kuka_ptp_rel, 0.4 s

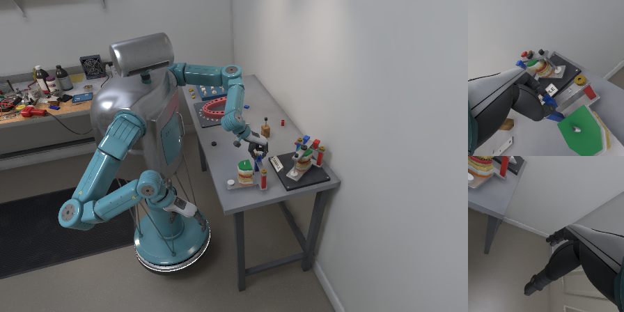R joints -26 47 44 144 58 -86 19, 316 -395 112, -9 0 -100, 100 0 -9, 96, tips 15 -12 123, 21 106 124, 4 106 125. L joints 100 4 -101 90 55 -92 111, 528 -14 122, 1 0 -100, -93 -37 -1, 6, tips 14 -33 123, 16 -63 125, 7 -45 63. Torso joints 270. Base. Camera 621 -992 963, -15 75 -65, 98 17 -4

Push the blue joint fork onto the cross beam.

R: PTP_REL {A1 -0.05, A2 -0.08, A3 0.20, A4 0.10, A5 0.10, A6 -0.07, A7 -0.05}
L: PTP_REL {A1 0.44, A2 0.19, A3 0.54, A4 0.28, A5 0.34, A6 -0.47, A7 -0.31}
L: GRIP(0.0)
L: SET_thumb({thumb_x 0.8, thumb_y 2.0, thumb_z 1.8})
L: SET_index({index_x 0.0, index_y -1.1, index_z 2.0})
